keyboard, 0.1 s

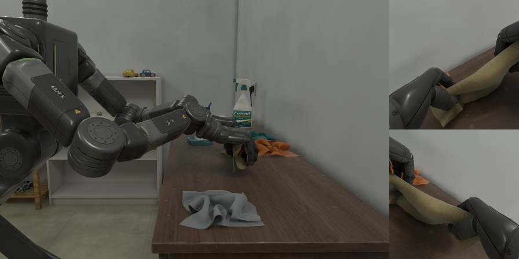R 156 263 915, 38 91 17, 91 -40 11, 0, tips 16 36 123, 22 56 125, 5 47 126, -12 55 120, -28 49 109. L 146 260 1072, 40 90 -18, -92 40 -5, 3, tips 15 -35 124, 21 -53 125, 4 -53 125, -13 -49 122, -28 -50 110. Base. Camera 1108, 0 18 98, 100 -1 0

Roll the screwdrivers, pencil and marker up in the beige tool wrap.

R> a2 f1 l1 L> a2 f2 l1 x3
